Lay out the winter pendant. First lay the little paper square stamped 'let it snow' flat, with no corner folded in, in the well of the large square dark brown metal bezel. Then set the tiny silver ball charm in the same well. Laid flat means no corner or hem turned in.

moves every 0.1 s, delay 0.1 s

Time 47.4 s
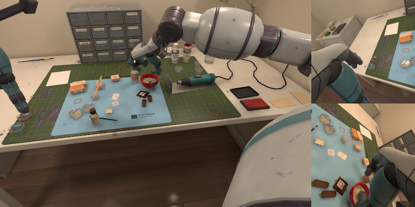C540 R486588413509595529406498534027t524524633i525591635m509554593e615545356 L414556325500600499582499443119t522514652i530370654m506370654e376516212

done
